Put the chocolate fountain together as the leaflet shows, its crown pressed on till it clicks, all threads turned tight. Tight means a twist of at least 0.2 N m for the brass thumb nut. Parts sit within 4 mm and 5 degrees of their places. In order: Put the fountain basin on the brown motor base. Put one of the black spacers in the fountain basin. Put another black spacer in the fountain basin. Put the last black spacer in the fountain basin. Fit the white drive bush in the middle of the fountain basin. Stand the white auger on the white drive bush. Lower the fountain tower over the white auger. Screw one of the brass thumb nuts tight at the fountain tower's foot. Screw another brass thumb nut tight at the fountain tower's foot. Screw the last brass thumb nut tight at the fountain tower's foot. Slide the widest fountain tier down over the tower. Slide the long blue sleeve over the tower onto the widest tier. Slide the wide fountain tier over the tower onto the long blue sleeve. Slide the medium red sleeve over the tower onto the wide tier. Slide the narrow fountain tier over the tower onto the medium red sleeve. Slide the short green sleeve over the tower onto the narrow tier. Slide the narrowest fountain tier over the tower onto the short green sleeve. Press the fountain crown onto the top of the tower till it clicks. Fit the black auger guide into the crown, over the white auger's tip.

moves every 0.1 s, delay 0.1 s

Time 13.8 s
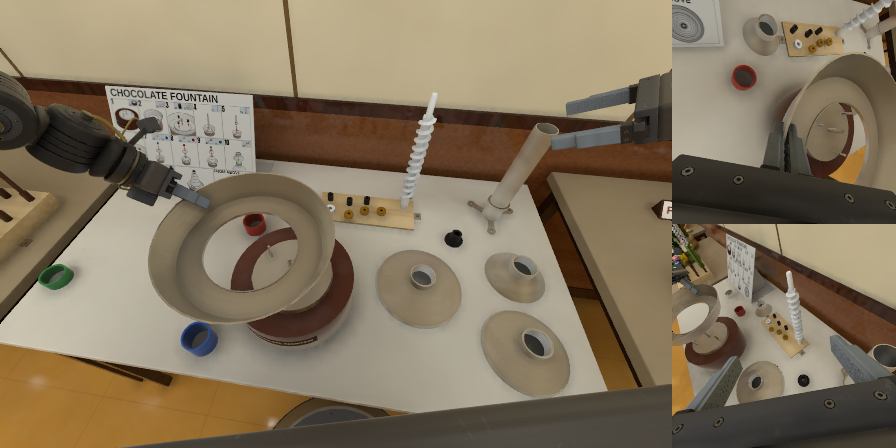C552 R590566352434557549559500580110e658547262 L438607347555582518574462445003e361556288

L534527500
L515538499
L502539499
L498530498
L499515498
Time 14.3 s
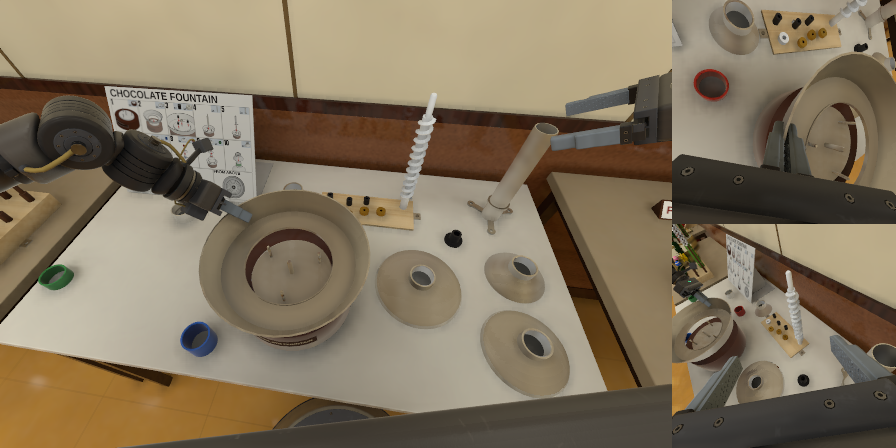C552 R590566352434557548559500580110e657547262 L453621348556582515571462441003e369565296

hold
hold
L500498499497500497500
hold
L499499500497500497500
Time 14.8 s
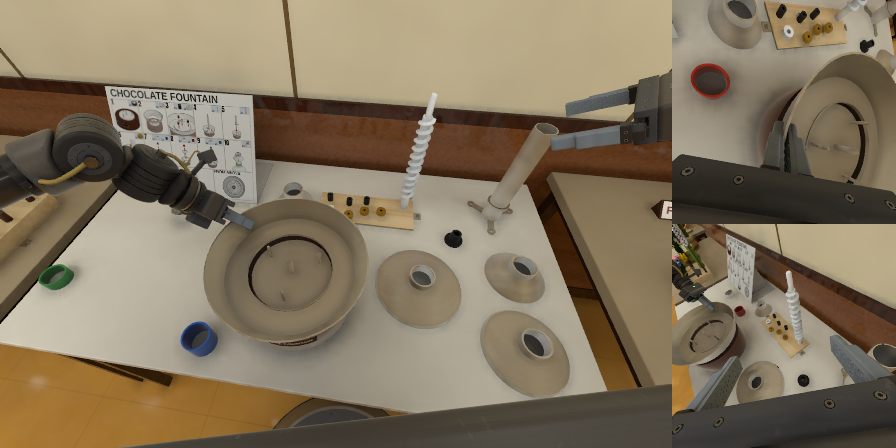C552 R590566352434557549559500580110e657547262 L453625347556581515571462441003e369567296

L500498499498500497500
hold
hold
L500499499
L500500500497500497500
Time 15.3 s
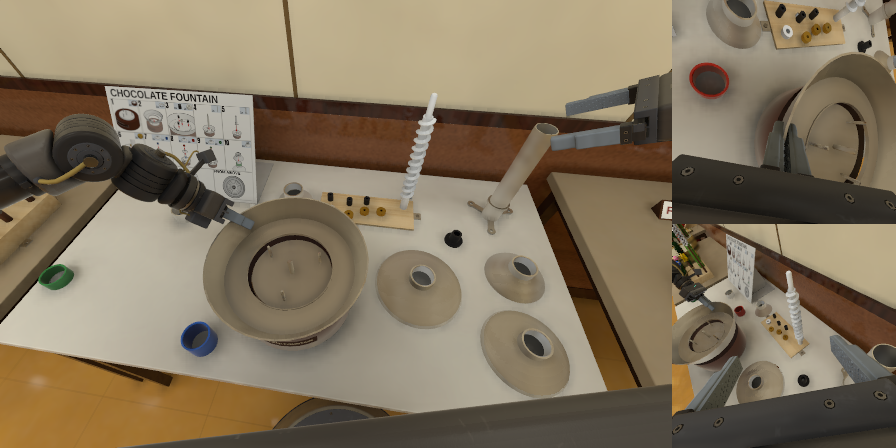C552 R590566352434557549559500580110e657547262 L453625348557581514571460441003e368567296

L501501500
L501501500
L501502500
L501503499498500497500
L501504499
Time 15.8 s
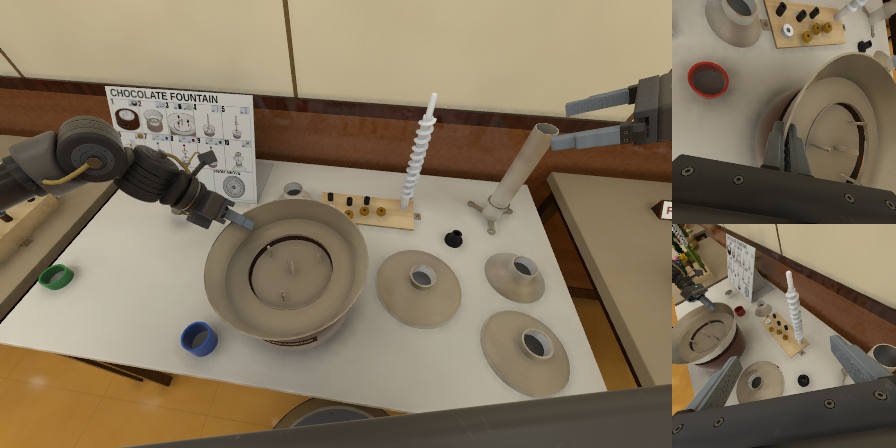C552 R590566352434557549559500580110e657547262 L453626348558580513570459442003e369569296

L500505499
L500505499
L500504499
L501504499
L500504499
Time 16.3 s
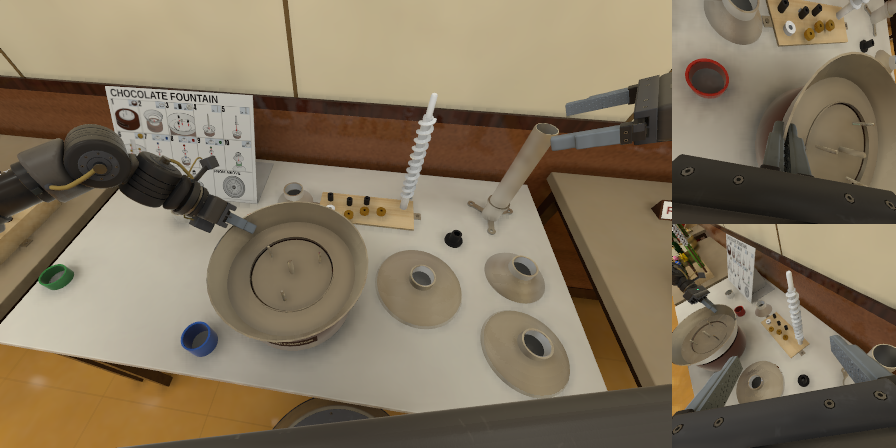C552 R590566352434557549559500580110e657547262 L453629348559580513570458442003e369570295

L500505499
L500504499
L500503498
hold
hold
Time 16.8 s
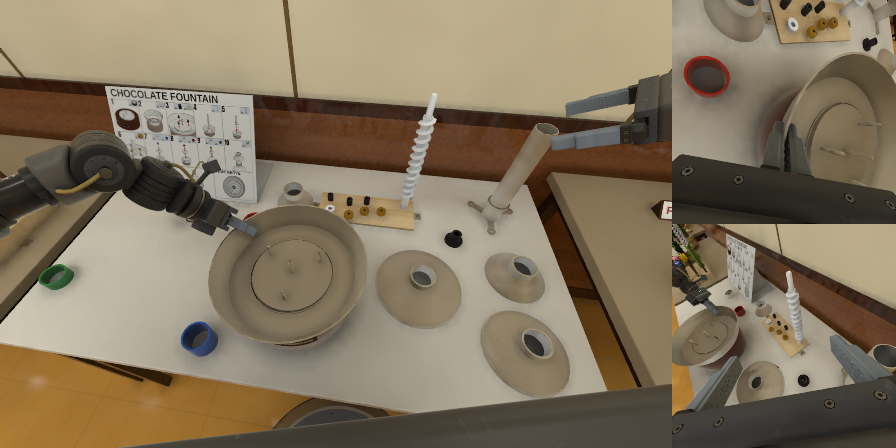C552 R590566352434557549559500580110e658547262 L453632348559580513570458442003e369572295

L500498500
hold
hold
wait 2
L501500499500500500525
L501501499
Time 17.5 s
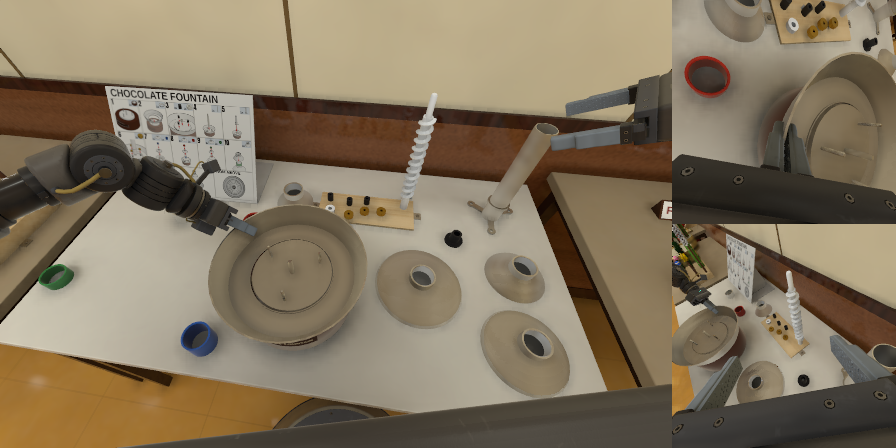C552 R590566352434557549559500580110e657547262 L453632348559580513570458442003e369571295

L501502498
hold
hold
hold
hold
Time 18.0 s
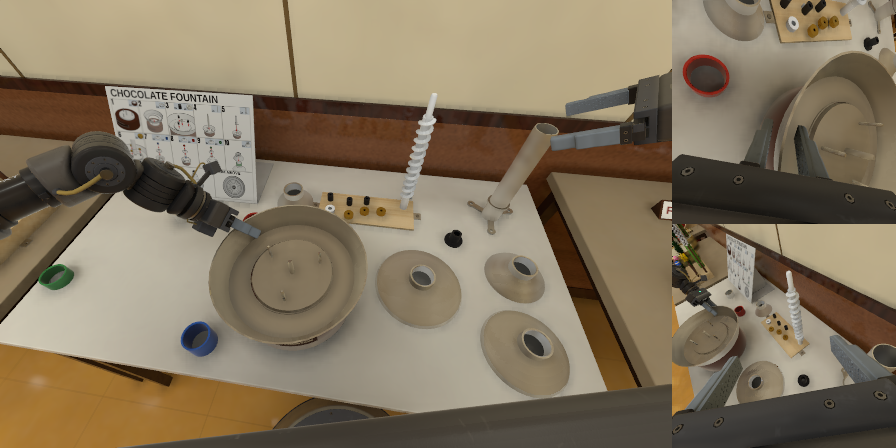C552 R590566352434557549559500580110e657547262 L453632348558580513570458442028e370572296

L500499500
hold
L499499500
hold
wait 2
R491506503499500499460 L493490498
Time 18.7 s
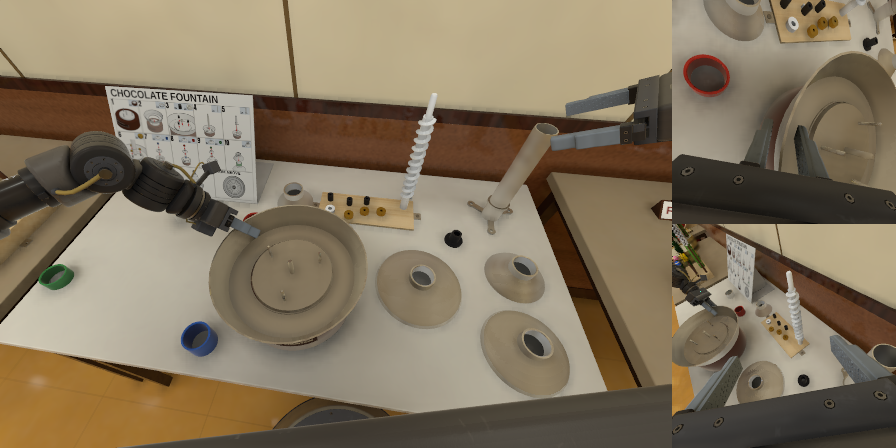C552 R590566352434557549559500580110e657547262 L453632348559580513570458442028e369572295

R481514507498500498460 L484478496501500500500
R468523511497499496460 L472463494502500500500
R459529513497499495460 L463456492504500500500
R452534514496500495460 L456450490507499500500
R449537514496502495468 L453449489510499500500
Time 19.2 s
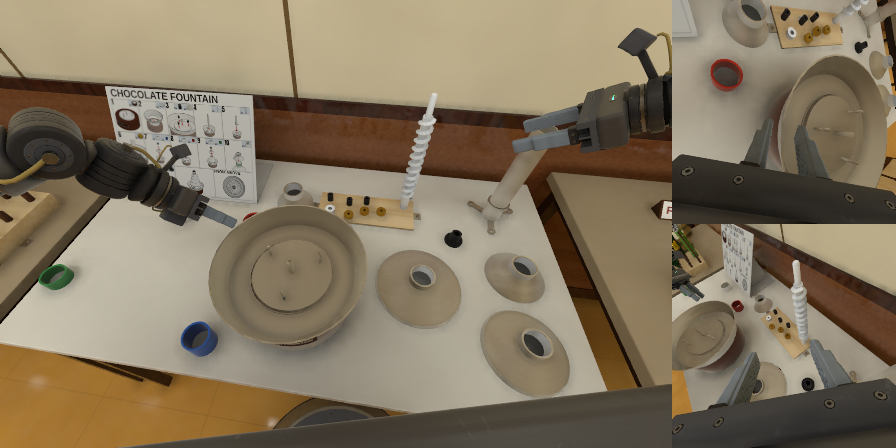C552 R577576356437563545559500581056e655545271 L442617345558580516570460441028e362565289

R448536513496504496500 L452449489513499500500
R447538513496505496500e474495550 L451449489515499500500
R447538513497507496500e467495553 L449450488516499500500
R448539514497508496500e464499553 L449450488517499500500
R450539516498509497500e458504553 L449451487518499501500
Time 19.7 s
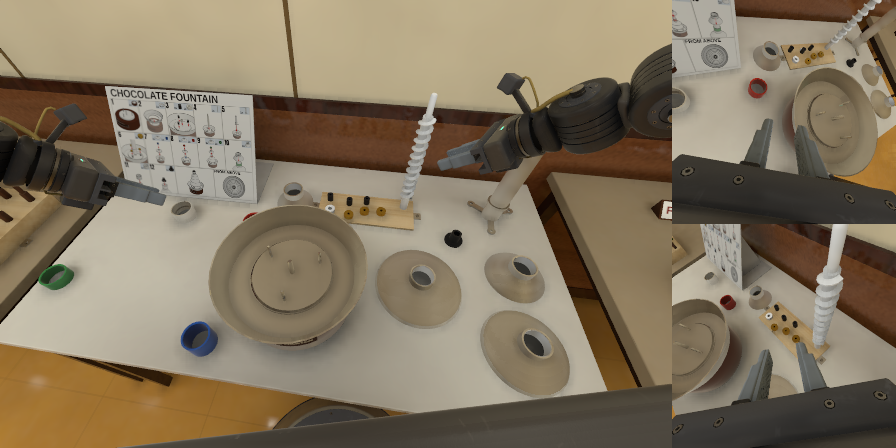C552 R552594363445570546565501576031e643542294 L418593340558574536572476435028e347554266

R452540518498511498500 L449451487519499501500
R454541520498513498500 L451453488518499500500
R456542522498514498500 L456457490516499500500
R458543526499515499500 L466467492512499500500
R461545530500517499500 L476477495508499500500
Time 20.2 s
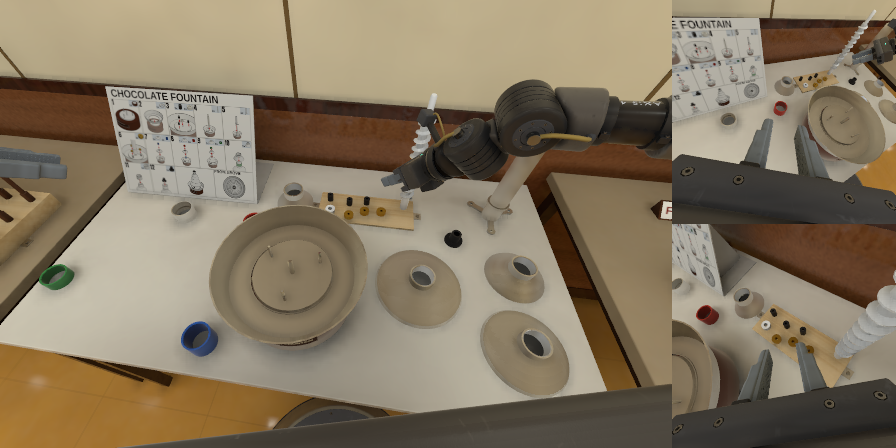C552 R529614372457574552578502562031e621547319 L395570334556560557573496432028e341550239

R466545534500518499500e439524531 L489489497504500500500
R470545536500518499500e439525525 L496495500
R477544535501516499500e448526518
R484543529501512499500e458529510
R491535521501507499500
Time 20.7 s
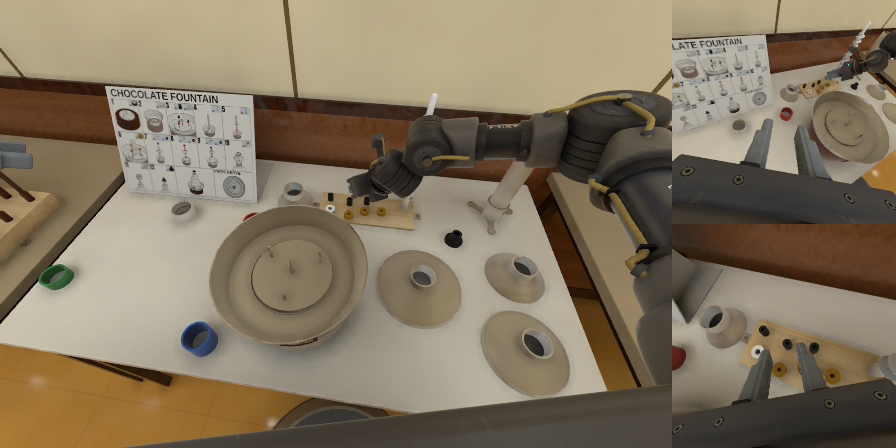C552 R514636388474575561592501539031e593559333 L390566333556557560573500432028e341549233

R496524513 L501500499
R500513507501501500500
hold
hold
hold
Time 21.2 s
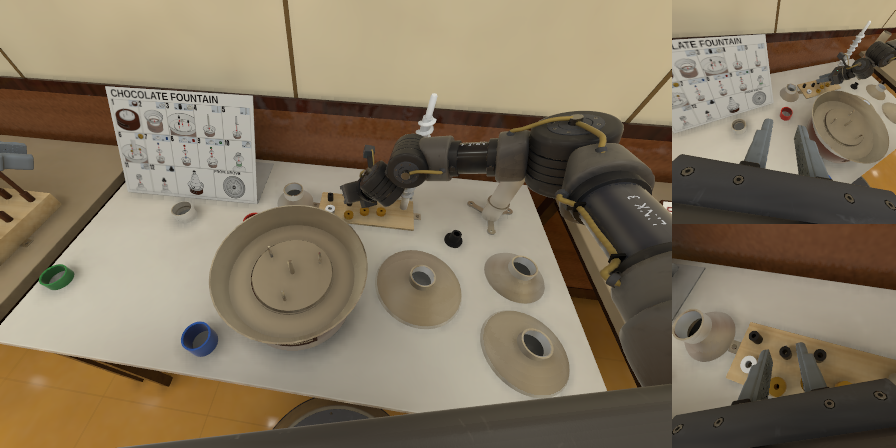C552 R512645393477574563594500535031e585567334 L390566333556557560573500432028e341549233

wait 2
R498508503
R496516505
R495523506
R496522507
R498519506
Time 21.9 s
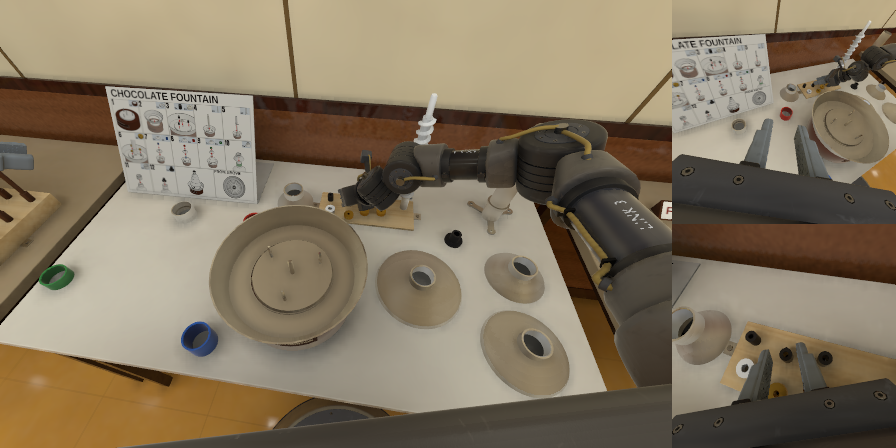C552 R511651394477574563594500535031e583570334 L390566333556557560573500432028e341549233

R498514505
R498508502
hold
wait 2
R501500500500500500469
hold
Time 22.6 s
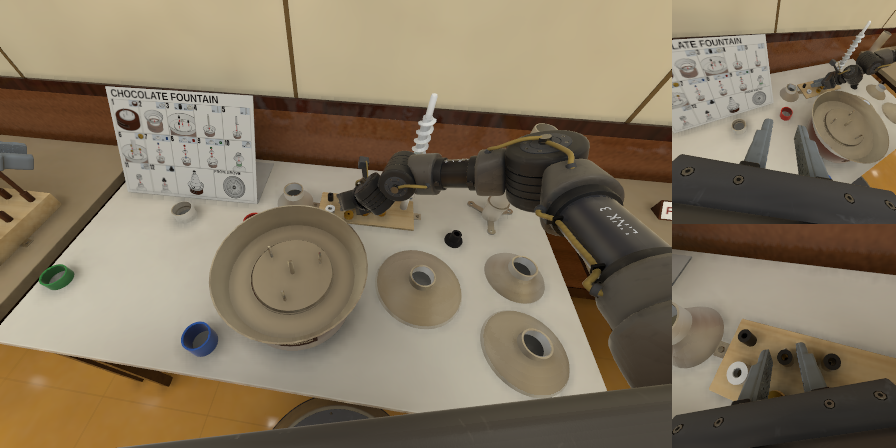C552 R510656396477574563594500535031e580574333 L390566333556557560573500432028e341549233

hold
hold
hold
hold
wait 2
R500487500
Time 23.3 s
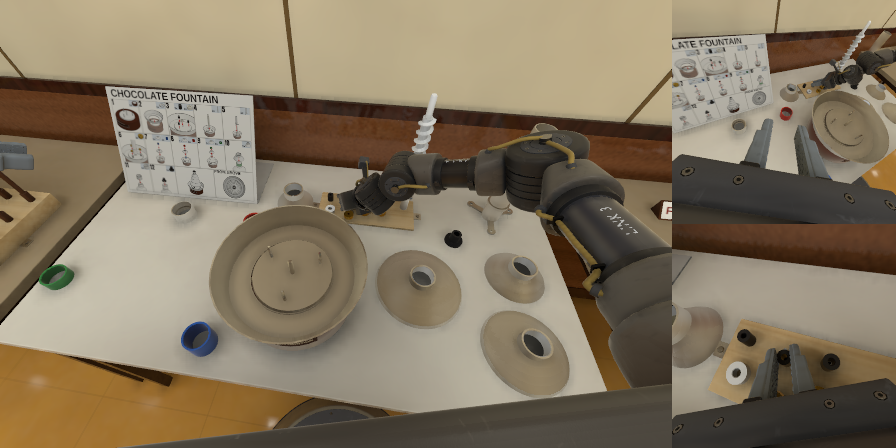C552 R510656396477574563594500535016e580574333 L390566333556557560573500432028e341549233

R500472498500498500500
R499454490500492500500
R499448479499484500500
R500447468500475500500
R501453459500468500500e545462490
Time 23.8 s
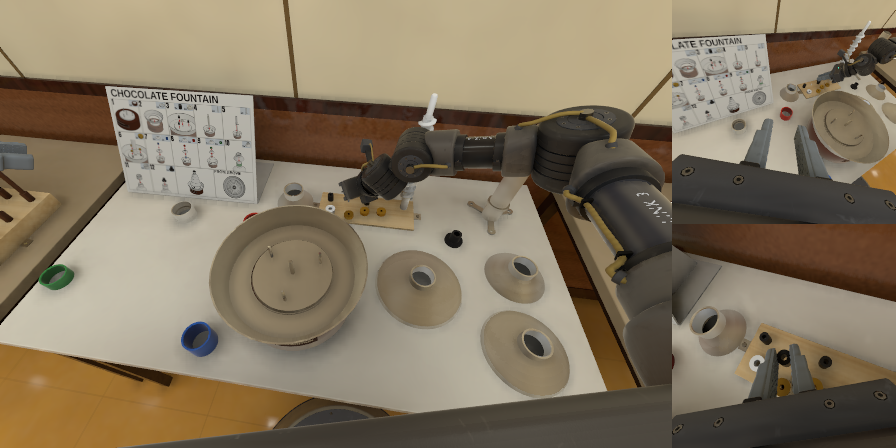C552 R510639391468574559588500547016e587565334 L390566333556557560573500432028e341549233

R503460453500463500500e546467486
R504465452499462500500e541475485
R504471452499462500500e535481484
R503474452499462500500e527481486
R502479450499462500500
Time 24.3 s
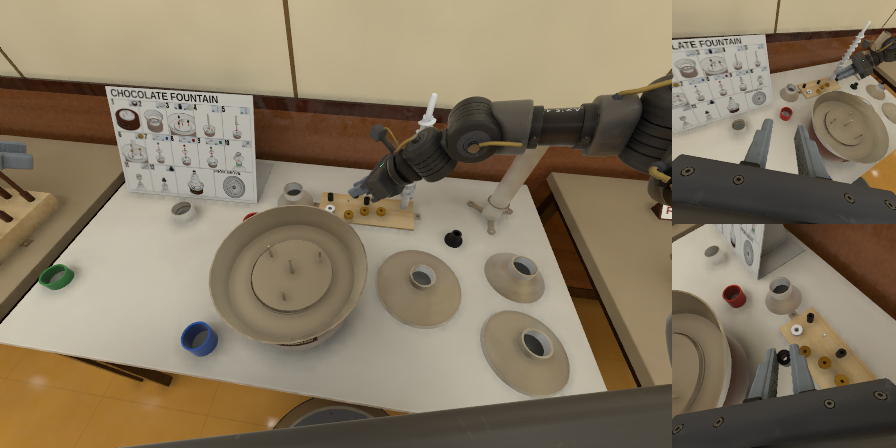C552 R511621369441574531546499589016e607550327 L390566333556557560573500432028e341549233

R500482448499462500500
R497484446499462501500
R493486447500463501500
R485491447500466500500
R478496452500471500500
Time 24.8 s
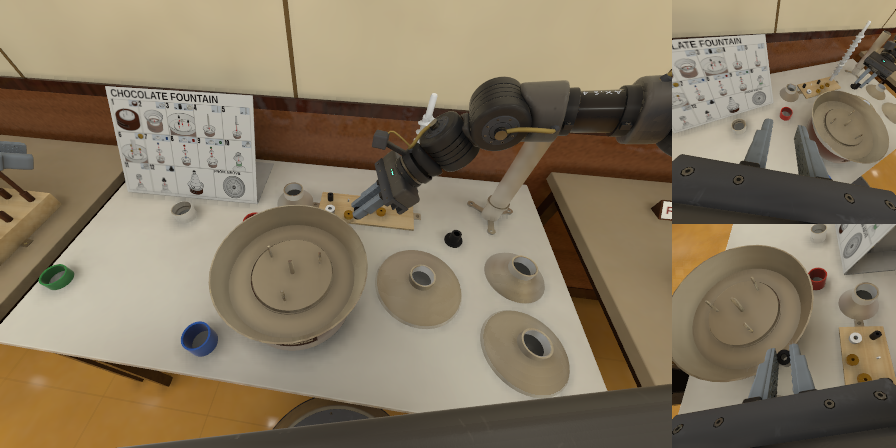C552 R510612344433574492487499599016e612544324 L390566333556557560573500432028e340549233

R475504464499481500500e473496513
R478508480499491500500e478502511
R486507492e486503507
hold
R500500500
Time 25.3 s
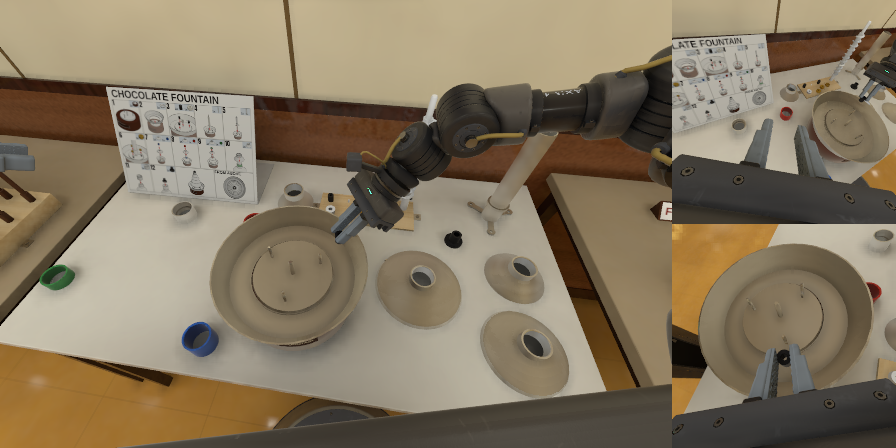C552 R501615332437574476465500594016e602543329 L390567333556557560573500432028e341549233

hold
hold
R489501496
R479502492
R474505489
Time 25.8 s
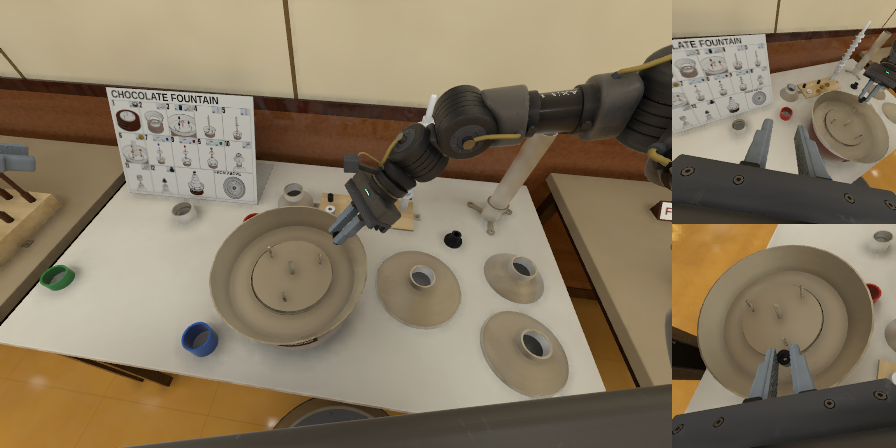C552 R498615331437574477465500594016e601543329 L390567333556557560573500432028e340549233

R476508490
R485511493
R494512497
R500513500
R500511500
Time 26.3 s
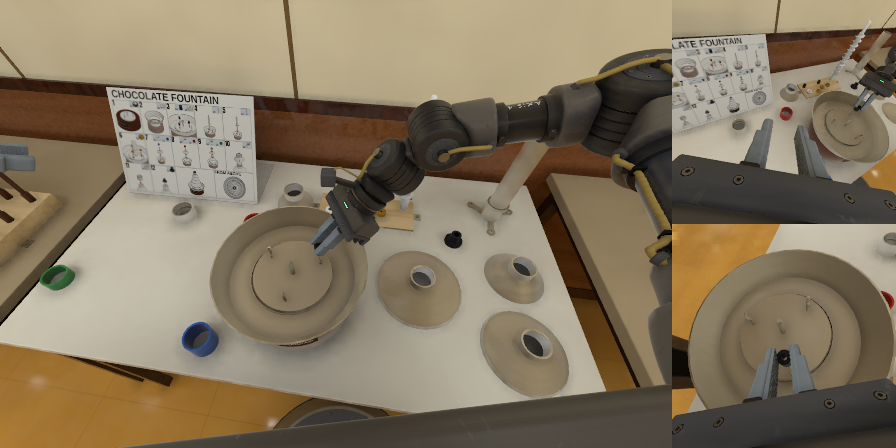C552 R490620328437574477465500594016e593548333 L390567333556557560573500432028e341549233

R500507500
hold
hold
hold
R500511500
R500520500
